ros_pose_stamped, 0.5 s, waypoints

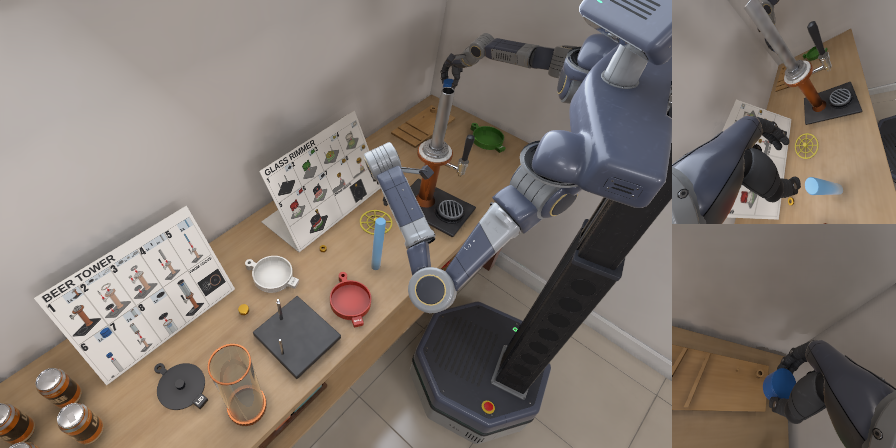R 524 -633 190, 0 0 -100, 80 -60 0, 37, tips 15 20 124, 23 72 126, 7 72 125, -11 43 56, -22 42 51. L 431 142 309, 0 0 -100, -29 96 0, 51, tips 15 -14 124, 24 -80 125, 6 -79 125, -10 -40 66, -21 -39 59. Base. Camera 118 974 1196, 32 -57 -76, -87 -50 0
right_pose: {position: {x: 0.5244, y: -0.6333, z: 0.1902}, orientation: {x: -0.896, y: -0.445, z: -0.002, w: 0.001}}
right_gripper: {position: 0.0365}
right_thumb: {thumb_x: 0.0150, thumb_y: 0.0203, thumb_z: 0.1243}
right_index: {index_x: 0.0234, index_y: 0.0718, index_z: 0.1257}
right_middle: {middle_x: 0.0066, middle_y: 0.0718, middle_z: 0.1252}
right_ring: {ring_x: -0.0105, ring_y: 0.0434, ring_z: 0.0557}
right_little: {little_x: -0.0220, little_y: 0.0419, little_z: 0.0511}
left_pose: {position: {x: 0.4310, y: 0.1423, z: 0.3087}, orientation: {x: -0.149, y: 0.989, z: 0.001, w: 0.002}}
left_gripper: {position: 0.0505}
left_thumb: {thumb_x: 0.0150, thumb_y: -0.0139, thumb_z: 0.1242}
left_index: {index_x: 0.0235, index_y: -0.0795, index_z: 0.1253}
left_middle: {middle_x: 0.0064, middle_y: -0.0794, middle_z: 0.1254}
left_ring: {ring_x: -0.0098, ring_y: -0.0400, ring_z: 0.0657}
left_little: {little_x: -0.0213, little_y: -0.0392, little_z: 0.0592}
base: {forward: 0.0000, left: 0.0000, turn_left: 0.000}

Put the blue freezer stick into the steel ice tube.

right_pose: {position: {x: 0.5246, y: -0.6337, z: 0.1901}, orientation: {x: -0.896, y: -0.445, z: -0.002, w: 0.001}}
right_gripper: {position: 0.0214}
right_thumb: {thumb_x: 0.0195, thumb_y: 0.0613, thumb_z: 0.1083}
right_index: {index_x: 0.0204, index_y: 0.0477, index_z: 0.1184}
right_middle: {middle_x: 0.0060, middle_y: 0.0507, middle_z: 0.1171}
right_ring: {ring_x: -0.0108, ring_y: 0.0437, ring_z: 0.0554}
right_little: {little_x: -0.0212, little_y: 0.0410, little_z: 0.0518}
left_pose: {position: {x: 0.4342, y: 0.1726, z: 0.2606}, orientation: {x: -0.132, y: 0.991, z: 0.001, w: 0.002}}
left_gripper: {position: 0.0502}
left_thumb: {thumb_x: 0.0150, thumb_y: -0.0140, thumb_z: 0.1242}
left_index: {index_x: 0.0235, index_y: -0.0796, index_z: 0.1253}
left_middle: {middle_x: 0.0063, middle_y: -0.0789, middle_z: 0.1254}
left_ring: {ring_x: -0.0098, ring_y: -0.0401, ring_z: 0.0661}
left_little: {little_x: -0.0211, little_y: -0.0392, little_z: 0.0596}
base: {forward: -0.0002, left: 0.0000, turn_left: 0.000}
